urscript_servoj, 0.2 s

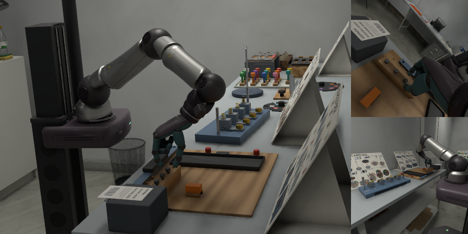R joints 26 60 -36 52 -4 97 121, 411 -438 80, -7 -1 -100, -99 -13 7, 14, tips 15 26 124, 15 67 126, 6 43 74, -10 40 66, -21 39 59. Torso joints 578. Base. Camera 718 -1793 568, -19 95 -25, 98 18 -6
servoj([0.4478, 1.0518, -0.6224, 0.9047, -0.0701, 1.6869, 2.1142])
rq_move(218)
set_thumb([0.015, 0.026, 0.124])
set_index([0.015, 0.067, 0.126])
set_middle([0.006, 0.043, 0.074])
set_ring([-0.010, 0.040, 0.066])
set_little([-0.021, 0.039, 0.059])
set_torso([0.578])
set_base([0.000, 0.000, 0.0000])

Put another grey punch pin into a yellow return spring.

servoj([0.4436, 1.0482, -0.6226, 0.9118, -0.0704, 1.6846, 2.1160])
rq_move(220)
set_thumb([0.015, 0.025, 0.124])
set_base([0.000, 0.000, -0.0003])
